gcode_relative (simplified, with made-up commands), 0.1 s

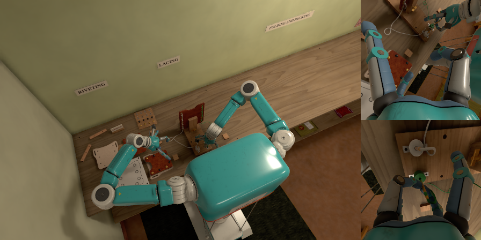R 322 -27 64, 18 7 -98, 63 -77 6, 0, tips 0 -6 112, 75 0 121, 0 7 112, -75 0 122. L 341 241 230, 1 -64 -76, 0 -76 64, 50, tips 0 32 112, 93 0 111, 0 -32 112, -96 0 108. Base. Camera -244 330 1379, 51 -17 -84, -40 -92 -5

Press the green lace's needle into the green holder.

T1 G91 G1 X0.6 Y0.3 Z-1.7
T2 G91 G1 X0.0 Y0.0 Z0.0 A0.0 B0.0 C0.0 S50.5
